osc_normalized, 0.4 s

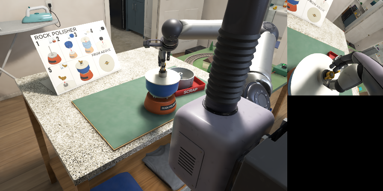R 458 -223 1090, 0 1 -100, 79 -61 0, 26, tips 12 18 104, 20 56 105, 6 57 106, -8 34 56. Base. Camera -136 346 1471, 66 -53 -54, -61 -79 3

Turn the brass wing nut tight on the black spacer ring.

[0.008, -0.006, -0.001, -0.006, 0.007, -0.832, 0.81, 0.006, 0.092, -0.019, -0.004, -0.039, -0.005, -0.003, -0.037, -0.014, 0.000, 0.000, -0.019, 0.000, 0.000, 0.000]
